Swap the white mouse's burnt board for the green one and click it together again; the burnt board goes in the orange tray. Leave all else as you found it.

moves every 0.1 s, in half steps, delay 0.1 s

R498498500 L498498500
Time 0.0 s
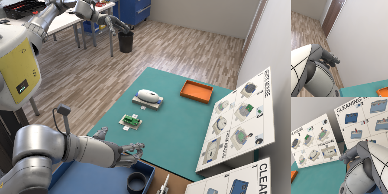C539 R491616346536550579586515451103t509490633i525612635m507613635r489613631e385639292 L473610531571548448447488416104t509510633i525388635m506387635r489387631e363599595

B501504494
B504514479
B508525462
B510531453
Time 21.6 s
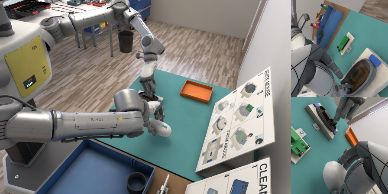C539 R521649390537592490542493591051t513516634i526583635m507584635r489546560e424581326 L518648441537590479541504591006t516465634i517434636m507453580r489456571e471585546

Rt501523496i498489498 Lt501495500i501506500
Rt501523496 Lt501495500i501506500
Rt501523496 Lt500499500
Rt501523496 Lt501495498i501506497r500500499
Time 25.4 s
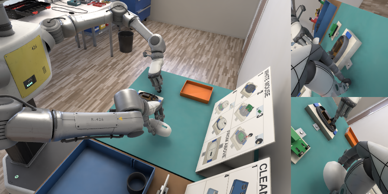C539 R521649390537592490542493591051t513516634i526583635m506584635r489546560e424581326 L528656462538590480539505592002t516464634i517438636m507453573r489455565e466594557

Rt501523496 Lt500502500m500500502
Rt501523496 Li499499499m500500502r500500503
Rt501523496 Lm500500502
Rt501523496 L498496500m500500502
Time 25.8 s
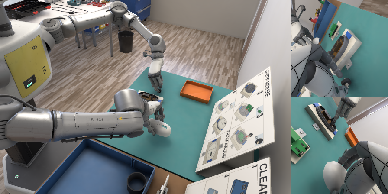C539 R521649390537592490542493591051t513516634i526583635m506584635r489546560e424581326 L528656462538590480539505592011t515468634i517431636m507453576r489456570e466594557

Rt501523496 L498492500m500500502
Rt501523496 L498486500m500500502
Rt501523496 L496480500m500500502
Rt501523496 L494472497
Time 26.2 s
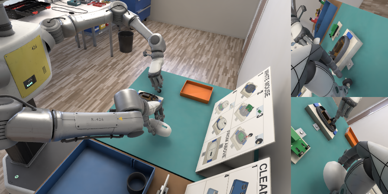C539 R521649390537592490542493591051t513516634i526583635m506584635r489546560e424581326 L528655462538590480539505592011t515468634i516431635m507453579r489456571e466593557

Rt501523496 L493466495
Rt501523496 L484462482
Rt501523496 L468464464500502500500
Rt501523496 L455472450500504502500
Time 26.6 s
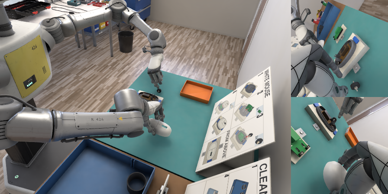C539 R521649390537592490542493591051t513516634i526583635m506584635r489546560e424581326 L526648461538590480539505592011t515468634i516431635m507453580r489456571e465589557

Rt501523496 L448484444502504502500e511476471
Rt501523496 L448492444
Rt501523496 L455498452500502500500
Rt501523496 L468504466
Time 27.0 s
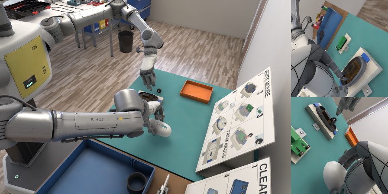C539 R521649390537592490542493591051t513516634i526583635m506584635r489546560e424581326 L516644449537591480541504591011t515468634i516431635m507453580r489456571e467583553

Rt501523496 L480510480
Rt501523496 L489510491
Rt501523496 L494504497500502500500
Rt501523496
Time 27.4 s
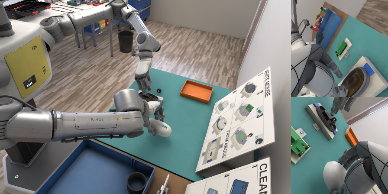C539 R521649390537592490542493591051t513516634i526583635m506584635r489546560e424581326 L511646444536591479541504591011t515468634i516431635m507453580r489456571e468583550

Rt501523496
Rt500523496
Rt500523496 L498502500
Rt500523496 L498510500
Rt500523496 L498518500500502500500
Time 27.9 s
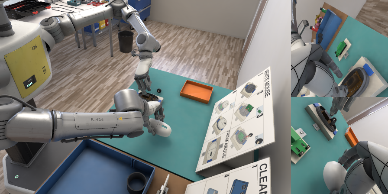C539 R521649390537592490542493591051t513516634i526583635m506584635r489546560e424581326 L511647443536591479542504591011t515468634i516431635m507453580r489456571e468583550

Rt500523496 L500520500
Rt500523496 L500518500
Rt500523496 L498512500
Rt500523496 L498506500
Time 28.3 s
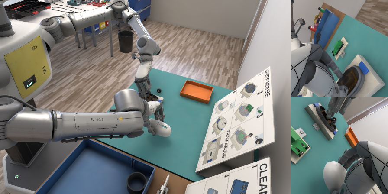C539 R521649390537592490542493591051t513516634i526583635m506584635r489546560e424581326 L512651443536591479543504590011t515468634i516431635m507453580r489456571e469586550

Rt500523496 L498502500
Rt500523496 Lt500499500
Rt500523496 Lt500495499i500504499m500500499r500500499
Rt500523496 Lt500493498i501506498m500500496r500500497
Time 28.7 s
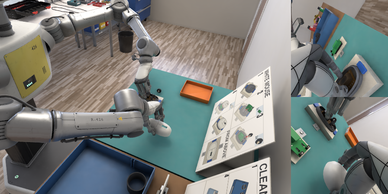C539 R521649390537592490542493591051t513516634i526583635m506584635r489546560e424581326 L511652443536591479543504590009t516467634i516431635m507453580r489456571e469586550

Rt500523496 Lt501490497i502510497r500500497
Rt500523496 Lt500491498i501508498m500500497r500500497
Rt500523496 Lt500497500i500502500m500500497r500500497
Rt500523496 Lt500497499m500500497r500500497
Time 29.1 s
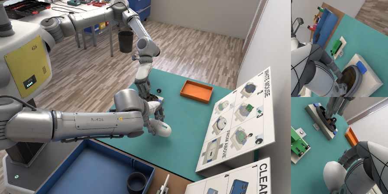C539 R521649390537592490542493591051t513516634i526583635m506584635r489546560e424581326 L512652443536591479543504590003t516463633i517436634m507453576r489456567e469586549

Rt500523496 Lt500496499i501504499m500500497r500499497
Rt500523496 Lt500495499m500500497r500499497
Rt500523496 Lt500495499m500500497r500499497
Rt500523496 L498492502t500495499i500504499m500500497r500499498
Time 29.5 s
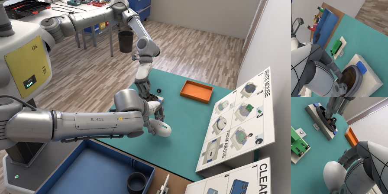C539 R521649390537592490542493591051t513516634i526583635m506584635r489546560e424581326 L512652443536591479543504590003t516463633i517435634m507452572r489455563e469586550

Rt500523496 L498484502t500495499m500499498r500499499
Rt500523496 L498474500t500495499i500505499
Rt500523496 L498464500t500495499
Rt500523496 L508462503
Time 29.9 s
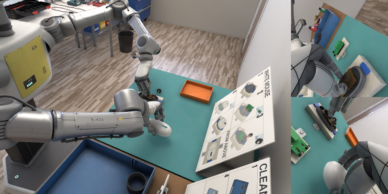C539 R521649390537592490542493591051t513516634i526583635m506584635r489546560e424581326 L512649443536591479543504590003t516463634i517435635m507452569r489454561e469585550

Rt500523496 L527470509500496500500
Rt500523496 L550484516500490500500
Rt500523496 L572496521500482500500
Rt500523496 L586502524500476500500t500493498i501507498
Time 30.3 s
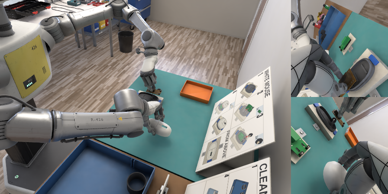C539 R521649390537592490542493591051t513516634i526583635m506584635r489546560e424581326 L520643446537591480538504592003t516463634i517435635m507452569r489454561e469583549

Rt500523496 L592504527500472498500t500491498i501509498m500500499r500499499
Rt500523496 L595504527500468498500t501490497i502510497
Rt500523496 L597504528500466498500t501488496i502512496
Rt500523496 L595504527500466498500t501487495i502513495
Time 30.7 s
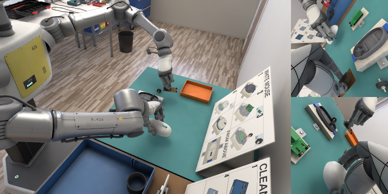C539 R521649390537592490542493591051t513516634i526583635m506584635r489546560e424581326 L541645452540591489517505598003t516462634i517436635m507452568r489453561e471585546

Rt500523496 L595504529500468498500t501485495i502515495
Rt500523496 L593502527502474498500t501485495
Rt500523496 L590502525502478498500t501485495
Rt500523496m500489497 L580502521500484496500t501485495
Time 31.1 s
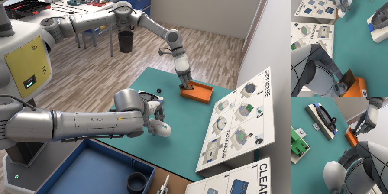C539 R521649390537592490542493591051t513516634i526583635m506584635r489546560e424581326 L562646459541591498496504600002t517462634i517436635m507452568r489453561e475588537

Rt500523496 L564504520t501485495
Rt500523496 L547506516t501485495
Rt500523496i499490499 L527510509t501485495
Rt500523496 L512510503t501485495
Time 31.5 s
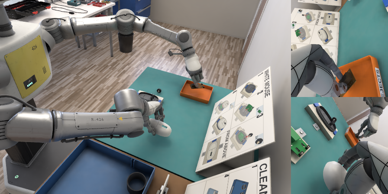C539 R521649390537592490542493591051t513515634i526583635m507584635r489546560e424581326 L576647463541591500491504599002t517462634i517436635m507452568r489453561e479595528

Rt500523496 Lt501488496i502512496
Rt500523496 Lt500493498i501507498
Rt500523496 L496498500t500495498i501505498
Rt500523496i499489498 Lt500495498
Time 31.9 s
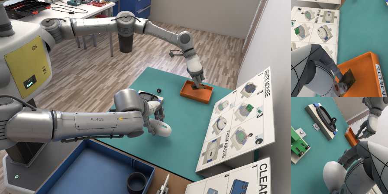C539 R521649390537592490542493591051t513516634i526583636m507584635r489546560e424581326 L577649463542591500491504599003t516463634i517436635m507452568r489453561e479597526

Rt500523496 Lt500494498
Rt500523496 Lt500494499
Rt500523496
Rt500523496
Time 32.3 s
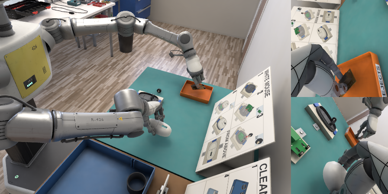C539 R521649390537592490542493591051t513515634i526583635m507584635r489546560e424581326 L577649463542591500491504599003t516463634i517436635m507452568r489453561e479597526

Rt500523496
Rt500523496
Rt500523496
Rt500523496 L496500500
Rt500523496 L496508500
Rt500523496 L496520500
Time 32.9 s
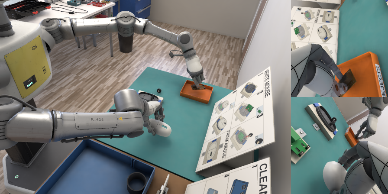C539 R521649390537592490542493591051t513515634i526583635m507584635r489546560e424581326 L577649463542591500491504599003t516463634i517436635m507452568r489453561e479597526

Rt500523496 L496530502
Rt500523496 L496534502
Rt500523496 L496526500
Rt500523496m500490498 L496516500
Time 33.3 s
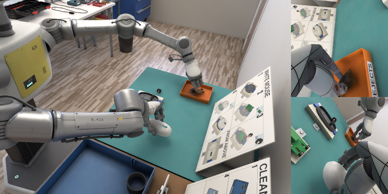C539 R521649390537592490542493591051t513515634i526583635m507584635r489546560e424581326 L577656463542591500491504599003t516463634i517436635m507452568r489453561e479601526

Rt500523496 L496508502
Rt500523496
Rt500523496
Rt500523496 L498498500
Rt500523496
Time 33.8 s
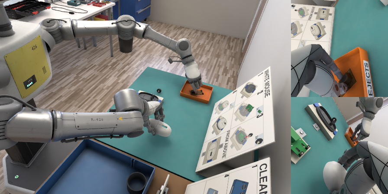C539 R521649390537592490542493591051t513516634i526583635m507584635r489546560e424581326 L576658463542591500491504599003t516463634i517436635m507452568r489453561e479602526

Rt500523496 Lt500495499i500504499
Rt500523496 Lt500498500i500501500
Rt500523496 Lt500501500i500499500
Rt500523496
Rt500523496 Lt500501500i500499500
Rt500523496 Lt500501500i500499500
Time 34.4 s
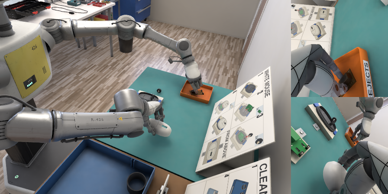C539 R521649390537592490542493591051t513516634i526583635m507584635r489546560e424581326 L577658463542591500491504599005t516464634i517434635m507452568r489453561e479602526

Rt500523496 Lt500503500i500497500
Rt500523496
Rt500523496 Lt499504500i499497500m500502504r500502505
Rt500523496 Lm499501508r500501506
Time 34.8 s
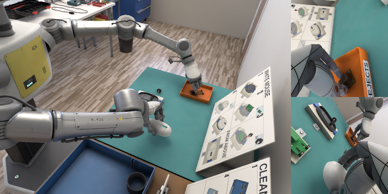C539 R521649390537592490542493591051t513516634i526583635m507584635r489546560e424581326 L577658463542591500491504599010t516467634i517432635m507452568r489453561e479602526

Rt500523496 Li500498501m499501508r500501506
Rt500523496 L496490502m500500506r500501505
Rt500523496 L496480500m500500505r500502504
Rt500523496 L496470500i499500500m500500502r500501503
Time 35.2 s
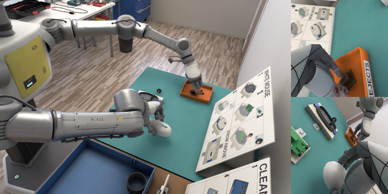C539 R521649390537592490542493591051t513516634i526583635m507584635r489546560e424581326 L577657463542591500491504599012t515469634i517429636m507454577r489456569e479602526

Rt500523496 L494466499m500499502
Rt500523496 L481466490500502502500
Rt500523496 L464470478500504502500
Rt500523496 L446478465500508500500
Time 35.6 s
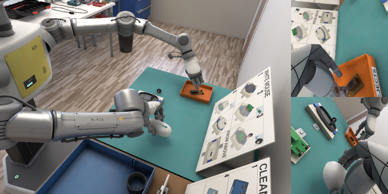C539 R521649390537592490542493591051t513516634i526583635m507584635r489546560e424581326 L574650462542591500492504600013t515470634i516429636m507453580r489456571e479597527

Rt500523496 L431484454500512500500
Rt500523496 L420488446500514500500e492468513
Rt501523496 L414488444500518500500
Rt501523496 L410488443500520500500
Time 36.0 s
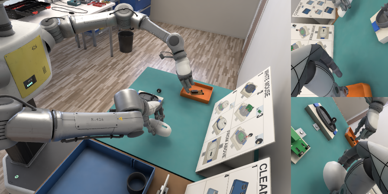C539 R521649390537592490542493591051t513516634i526583635m507584635r489546560e424581326 L559647451542591496501504600013t515470634i516429636m507453580r489456571e477589532

Rt501523496 L412488441500522502500
Rt501523496 L412488441498522502500
Rt501523496 L412490441498522502500
Rt501523496 L412490441500524500500
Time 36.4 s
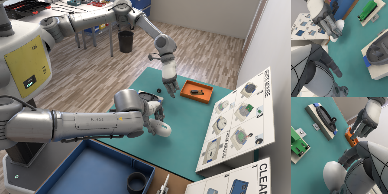C539 R521649390537592490542493591051t513516634i526583635m507584635r489546560e424581326 L540645438541590489517504599013t515470634i516429636m507453580r489456571e475584534

Rt501523496 L412490441500524500500
Rt501523496 L410496443500522502500
Rt501523496 L410500445500520502500
Rt501523496 L412502447500518500500
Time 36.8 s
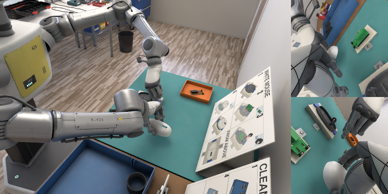C539 R521649390537592490542493591051t513516634i526583635m507584635r489546560e424581326 L521644424539590483533504594013t515470634i516429636m507453580r489456571e475580532

Rt501523496 L412506447498516500500
Rt501523496 L413506450498510502500
Rt501523496 L419508454500506502500
Rt501523496 L432508460
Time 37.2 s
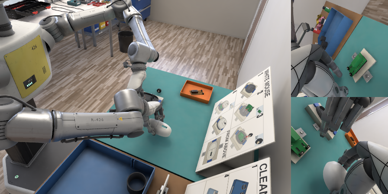C539 R521649390537592490542493591051t513516634i526583635m507584635r489546560e424581326 L502646413537590479542504591013t515470634i516429636m507453580r489456571e476577526

Rt501523496 L447510470
Rt501523496 L464514482
Rt501523496 L481516492
Rt501523496 L492510499
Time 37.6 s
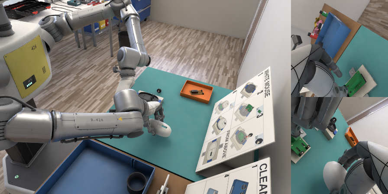C539 R521649389537592490542493591051t513516634i526583635m507584635r489546560e424581326 L492649406537590479543504590013t515470634i516429636m507453580r489456571e475572518

Rt501523496
Rt501523496 L498498502
Rt501523496
Rt501523496 L498500500
Rt501523496 L500506500
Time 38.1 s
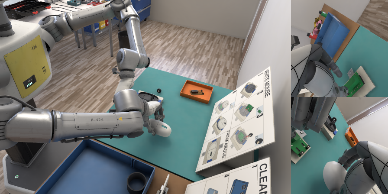C539 R521649389537592490542493591051t513516634i526583635m507584635r489546560e424581326 L492650406537591478543504590013t515470634i516429636m507453580r489456571e476572518

Rt501523496 L502514500
Rt501523496 L500518500500498498500
Rt501523496 L500520502
Rt501523496 L498516502
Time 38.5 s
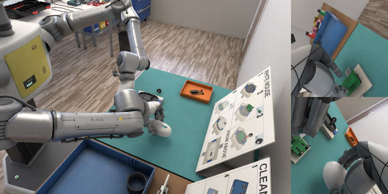C539 R521649389537592490542493591051t513516634i526583635m507584635r489546560e424581326 L492653406537590479542504591013t515470634i516429636m507453580r489456571e476574517

Rt501523496 L498510502
Rt501523496 L498504502
Rt501523496
Rt501523496
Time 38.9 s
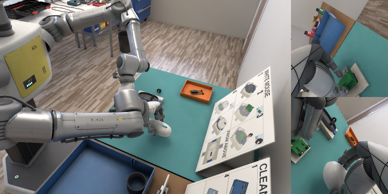C539 R521649389537592490542493591051t513516634i526583635m507584635r489546560e424581326 L492655406537590479542504591013t515470634i516429636m507453580r489456571e477575516

Rt501523496m499489497
Rt501523496
Rt501523496
Rt501523496
Rt501523496
Rt501523496
Rt501523496
Rt501523497i500490499
Rt501523497
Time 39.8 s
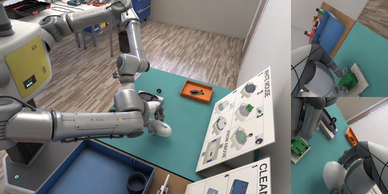C539 R521649389537592490542493591051t513515634i526583635m506584635r489546560e424581326 L492655406537590479542504591013t515470634i516429636m507453580r489456571e477575516

Rt501523496 Lt501496500i501505500
Rt501523496 Lt501495500i501507500
Rt501523496 Lt501495500i501507500
Rt501523496 Lt501496500i501507500
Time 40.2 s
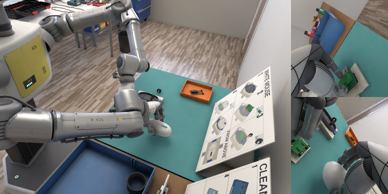C539 R521649389537592490542493591051t513516634i526583636m506584635r489546560e424581326 L492655406537590479542504591006t516466634i517434636m507453580r489456571e477575516

Rt501523496 Lt501496500i501507500
Rt501523496 Lt500496499i500505498
Rt501523496 L500500502t501489496i501511495m500500497r500500498
Rt502523496 Lt502483494i503516493r500500497
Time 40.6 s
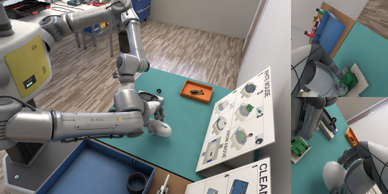C539 R521649389537592490542493591051t513516634i526583636m506584635r489546560e424581326 L492655406537590479542504591004t516465635i517437636m507453580r489456571e477575516

Rt502523496 Lt502483494m500500496r500500497
Rt502523496 Lt502483495i503517494m500500497r500500497
Rt502523496 Lt501483495m500500497r500500497
Rt502523496m500490498 Lt501483495m500500497r500500497
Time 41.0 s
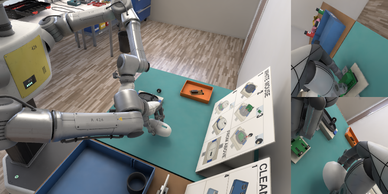C539 R521649389537592490542493591051t513516634i526583636m506584635r489546560e424581326 L493655406537590479542504591002t516463634i518438636m507452575r489456567e477575516

Rt502523496 Lt501483494m500500497r500499497
Rt502523496 L498494502t501483494m500500497r500499497
Rt502523496i498489498 L498484502t501483494m500500497r500499497
Rt502523496 L501476506t501484494m500500497
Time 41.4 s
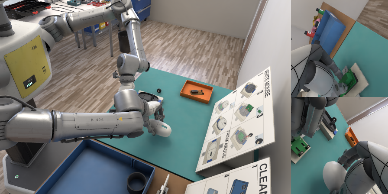C539 R521649389537592490542493591051t513516634i527583636m507584636r489546560e424581326 L493655406537590479542504591002t516463634i518437636m507452572r489455563e477575516

Rt502523496 L506472517t501484494m500500497r500499498
Rt502523496 L514472534t501484494m500499498
Rt502523496 L526478555t501483494r500499499
Rt502523496 L536482573t501483494
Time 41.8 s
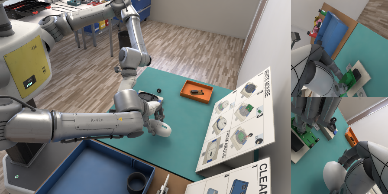C539 R521649389537592490542493591051t513516634i526583636m507584636r489546560e424581326 L495649411538590479542504591003t516463634i518438636m507452568r489454560e475573521

Rt502523496 L542480585t501484495
Rt502523496 L544478590500498500500t502484495
Rt502523496 L544480588t502483494
Rt502523496 L539484577t502483494
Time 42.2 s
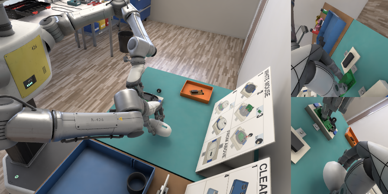C539 R521649390537592490542493591051t513516634i526583636m507584636r489546560e424581326 L504645430538590479541504591003t516463634i518438636m507451568r489454560e472577538

Rt502523496 L533488564t502483494
Rt502523496 L523496547t502483494
Rt502523496 L513506530t502483495
Rt502523496 L506508515t502483495
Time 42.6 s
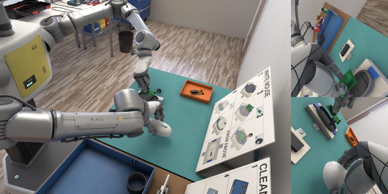C539 R521649390537592490542493591051t513516634i526583636m507584636r489546560e424581326 L511644443538590479541504591003t516463634i518438636m507451568r489454560e468581549

Rt502523496 L502504504t502483494
Rt502523496 Lt502483494
Rt502523496
Rt502523496
Rt502523496
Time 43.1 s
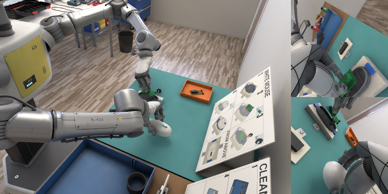C539 R521649390537592490542493591051t513516634i526583636m507584636r489546560e424581326 L512645444538590479541504591003t516463634i518438636m507451568r489454560e468582551

Rt502523496
Rt502523496
Rt502523496 L496498498
Rt502523496
Rt502523496 L498498500
Rt502523496
Rt502523496
Rt502523496 L496504500498498500500
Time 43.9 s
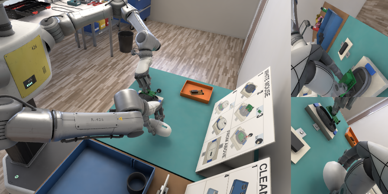C539 R521649390537592490542493591051t513516634i526583636m507584636r489546560e424581326 L512645444538590479541504591003t516463634i518438636m507451568r489454560e468582550

Rt502523496 L496510498498496500500
Rt502523496 L498512498
Rt502523496 L498508500
Rt502523496 L498504500
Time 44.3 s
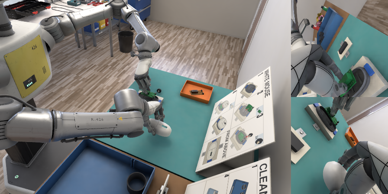C539 R521649390537592490542493591051t513516634i526583636m507584636r489546560e424581326 L512647443538590479540505592003t516463634i518438636m507451568r489454560e468583550

Rt502523496 L498500500498500500500
Rt502523496
Rt502523496
Rt502523496 L498500500
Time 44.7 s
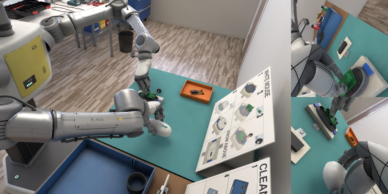C539 R521649390537592490542493591051t513516634i526583636m507584636r489546560e424581326 L512648443538590478540505592003t516463634i518438636m507451568r489454560e468583551

Rt502523496 L498508500
Rt502523496 L498518500
Rt502523496 L498520500502502500500
Rt502523496 L498516502
